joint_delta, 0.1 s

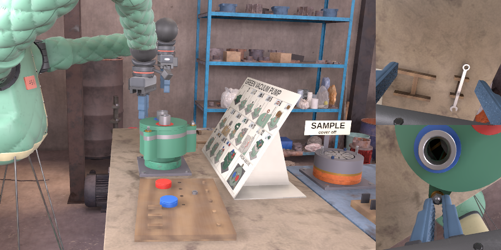R joints -51 139 57 137 107 -66 -75, 513 -117 148, 0 0 -100, -36 -93 0, 12. L joints 99 46 -84 126 -79 96 -96, 593 121 206, 0 0 -100, -6 100 0, 110. Torso joints 547. Camera 508 -1324 389, 12 97 -22, 99 -11 3

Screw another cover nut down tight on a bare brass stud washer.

R526518471496513527781495
